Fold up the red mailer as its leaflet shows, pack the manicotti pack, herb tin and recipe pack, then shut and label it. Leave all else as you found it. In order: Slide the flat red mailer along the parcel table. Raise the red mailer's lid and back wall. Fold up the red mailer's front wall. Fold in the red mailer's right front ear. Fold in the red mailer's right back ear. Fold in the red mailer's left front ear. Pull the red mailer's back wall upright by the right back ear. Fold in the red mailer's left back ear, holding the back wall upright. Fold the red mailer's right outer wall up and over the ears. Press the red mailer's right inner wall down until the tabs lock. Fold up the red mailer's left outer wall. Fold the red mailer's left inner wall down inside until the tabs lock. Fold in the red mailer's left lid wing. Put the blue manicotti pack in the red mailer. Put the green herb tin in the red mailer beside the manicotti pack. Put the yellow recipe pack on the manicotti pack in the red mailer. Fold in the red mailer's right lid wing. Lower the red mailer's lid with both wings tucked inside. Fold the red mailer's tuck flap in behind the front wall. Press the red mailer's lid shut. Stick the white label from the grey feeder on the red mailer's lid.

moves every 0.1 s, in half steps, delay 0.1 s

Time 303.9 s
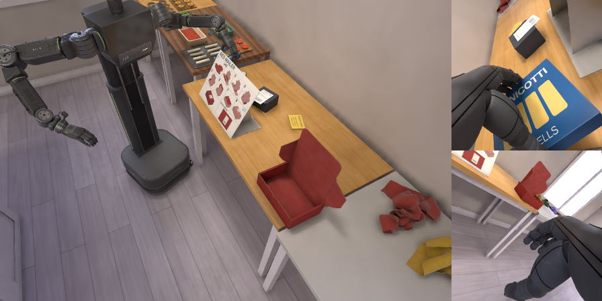C550 R339733462535593493591464478060t512503604i518576606m504575605r490576602l477575592e264659515 L497725640501600500435501576081t513516600i518404601m504405602r490405599l477412586e414691682

hold
L500500500
hold
hold
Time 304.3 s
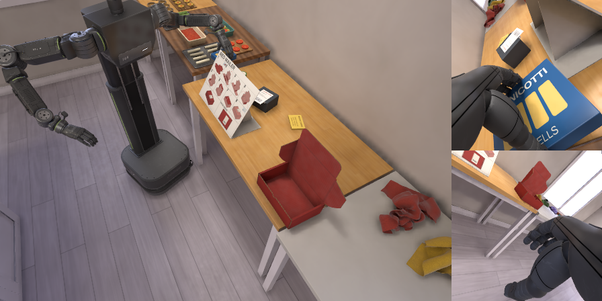C550 R339733462535593493591464478060t512503604i518576606m504575605r490576602l477575592e264659515 L495725639501600500440501580081t513516600i518404601m504405602r490405599l477412586e413691682

B502497504
B505492510
B509485519
Lt498489503i499516505r500506502 B513479526
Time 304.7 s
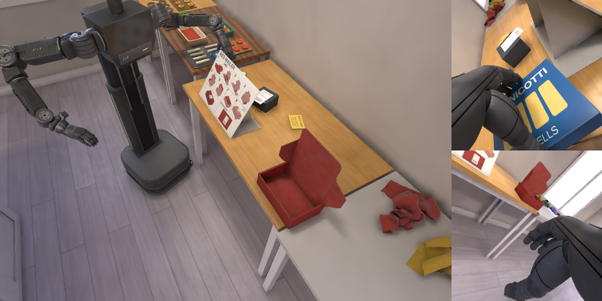C550 R341733460536593493591464480060t512503604i518576606m504575605r490576602l477575592e266659509 L493725640500600499439501579081t513516600i518404601m504405602r490405599l477412586e410691680

B517473534
B520468541
B524463548
B527459554
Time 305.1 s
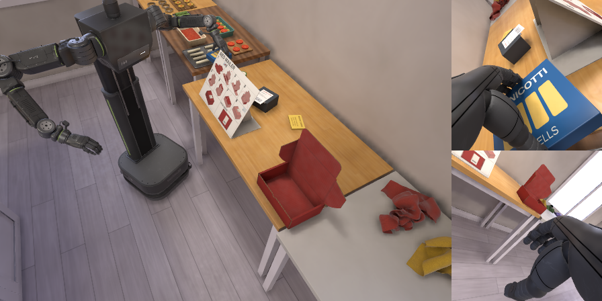C550 R352733445536593497593464489060t512503604i518576606m504575605r490576602l477575592e273659484 L484725640501600500431501572081t513517600i517404601m504405602r490405600l477412586e396691670

B530454560
B533450565
B536447570
B538444574
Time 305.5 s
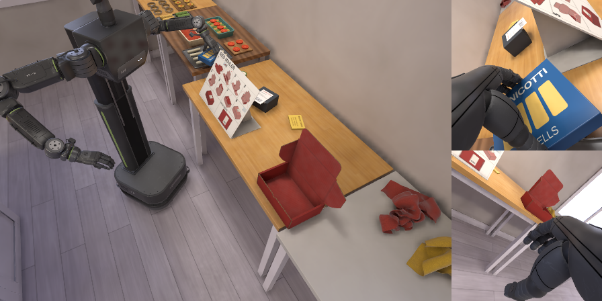C550 R374733422536593503593464506060t512503604i518576606m504575605r490576602l477575592e291659445 L470725638501600500419501559081t513517600i517404601m504405602r490405600l477412586e377691651

B540442577
B542440579
B543439581
B543438583
